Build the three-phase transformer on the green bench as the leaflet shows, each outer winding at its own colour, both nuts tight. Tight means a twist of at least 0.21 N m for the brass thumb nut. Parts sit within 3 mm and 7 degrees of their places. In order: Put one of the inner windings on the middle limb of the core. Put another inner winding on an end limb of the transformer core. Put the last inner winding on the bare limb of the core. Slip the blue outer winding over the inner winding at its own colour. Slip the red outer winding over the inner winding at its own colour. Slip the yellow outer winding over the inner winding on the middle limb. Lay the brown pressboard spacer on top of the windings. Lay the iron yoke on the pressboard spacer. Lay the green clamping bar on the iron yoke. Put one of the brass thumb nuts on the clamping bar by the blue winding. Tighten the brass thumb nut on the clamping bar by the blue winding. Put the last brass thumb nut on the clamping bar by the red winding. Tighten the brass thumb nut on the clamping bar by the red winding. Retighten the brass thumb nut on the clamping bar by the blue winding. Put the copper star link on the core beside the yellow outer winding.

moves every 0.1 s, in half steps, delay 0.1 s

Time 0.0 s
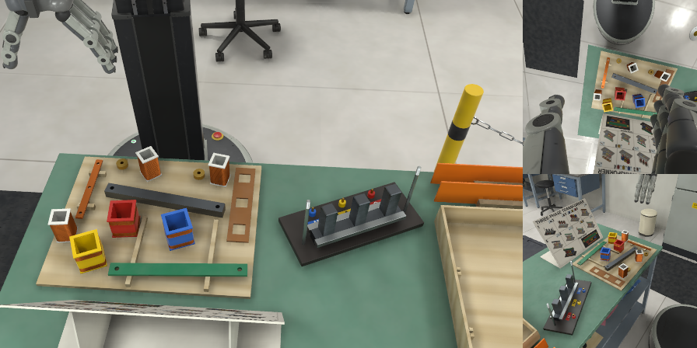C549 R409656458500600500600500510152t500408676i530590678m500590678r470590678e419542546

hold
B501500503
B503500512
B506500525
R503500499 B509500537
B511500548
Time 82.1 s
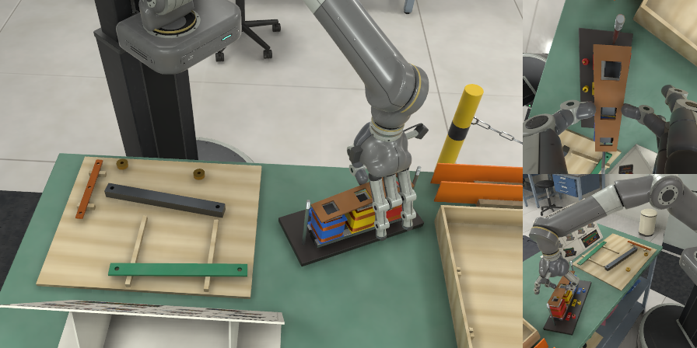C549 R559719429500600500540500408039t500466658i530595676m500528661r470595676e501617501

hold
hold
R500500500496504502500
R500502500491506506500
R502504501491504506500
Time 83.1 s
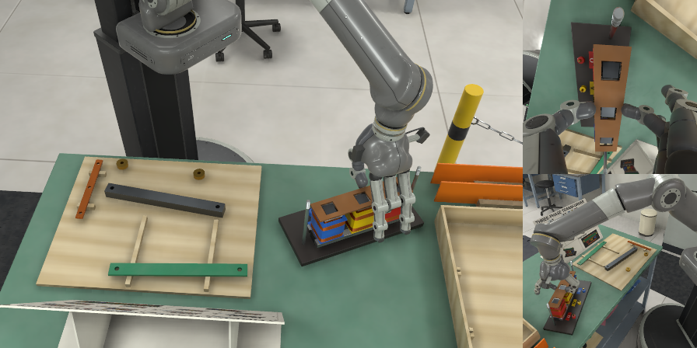C549 R559721428495600494537496407039t500466658i530595676m500528661r470595676e504617504

R499506502
R499504502
hold
hold
Rt500508499m500487497
Rt500498510i500498501m500505510r500498501
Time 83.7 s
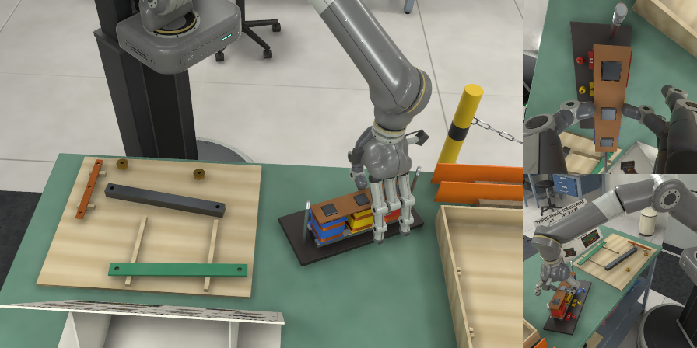C549 R559723428495600494537496407039t500466658i530595676m500528661r470595676e504618504

Rt500470521i500497501m500531520r500497501
Rt500447518i500496502m500556517r500496502
Rt500450508m500554506
Rt500468498
Rt500485496
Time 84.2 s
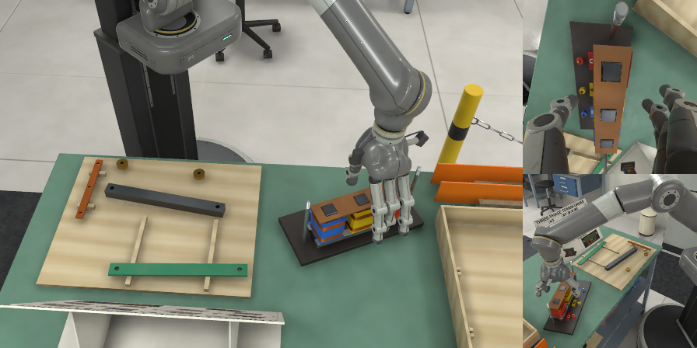C549 R559723428495600494537496407132t500423680i530592678m500578681r470591678e504618504

hold
hold
R500486500
R498468499t500499500
R492442502
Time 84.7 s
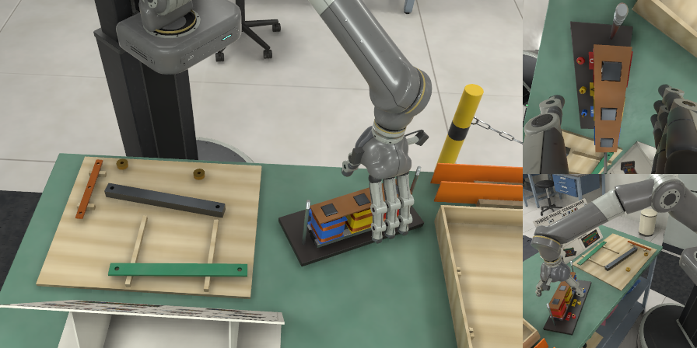C549 R559722428495600494537496407152t500408676i530591678m500590678r470591678e504618504

R479424503500502500500t500504500i500496500m500496500r500496500
R458420507500504500500t500512500i500488500m500488500r500488500
R433430510500506500500i500489500
R413452512502510501500t500510499i500490499m500489499r500490499
R402474514503514499500t500508499i500490499m500489499r500490499
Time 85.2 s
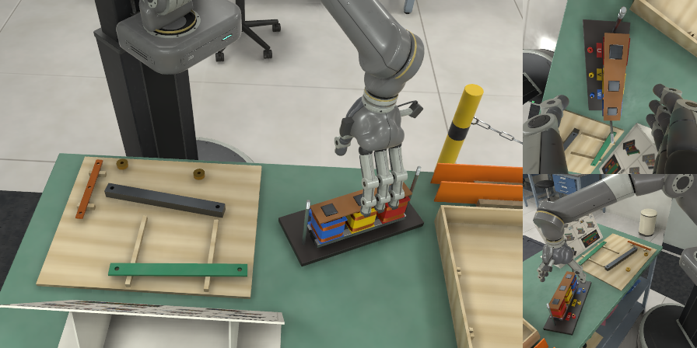C549 R550703430496600493534495406139t500417677i530580679m500579679r470580679e496606510

R399492515503516499500t500507500i500489500m500489500r500489500
R397500514503516499500t500506500i500488500m500488500r500488500
R397506514501518498500t500507500i500488500m500487500r500488500
R396510516501518498500t500508500i500488500m500488500r500488500
R396510516503518499500t500508499i500488500m500488500r500488500
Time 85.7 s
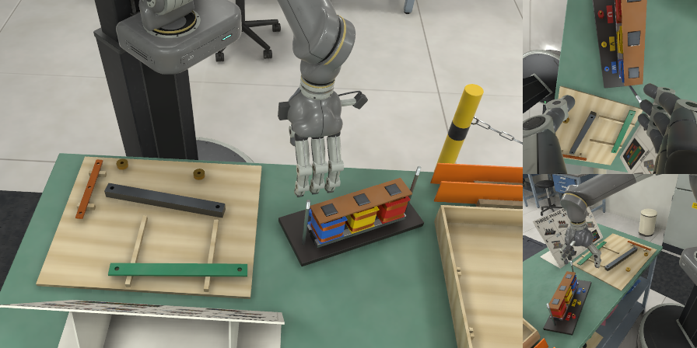C549 R523701434497600495520496402112t500427676i530563678m500562678r470563678e481593517

R399510515504520498500t500509499i500488500m500488500r500488500
R397510514503520499500t500510500i500488500m500488500r500488500
R396508516503518499500t500511500i500488500m500488500r500488500
R398508517503518499500t500511500i500488500m500488500r500488500
R397510514503520499500t500511500i500488500m500489500r500488500
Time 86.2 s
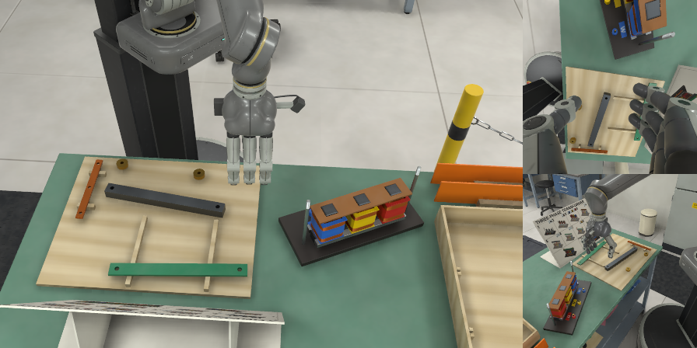C549 R491704439498600498500498400078t500441676i530544678m500542678r470544678e467586523

R399512515503518499500t500511500i500495500m500495500r500495500
R399516515501516498500t500512500i500495500m500496500r500495500
R402526514501516498500t500512500
R407538513503514499500t500512500
R420556512502512501500t500506499i500495499m500496499r500495499
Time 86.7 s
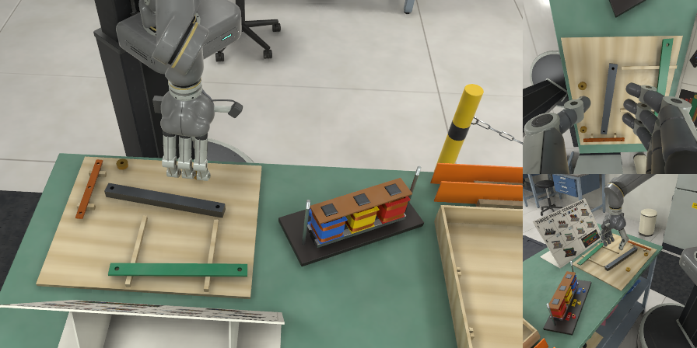C549 R466708442500600499485499401055t500456676i530535678m500534678r470534678e460584525

R432570512500510500500t500503500i500499500m500500501r500499500
R450578509t500505499i500497500m500498500r500498500
R467578503t500513497i500495499m500495499r500495499
R485566502t500502500i500501500m500501500r500502500
R493552503
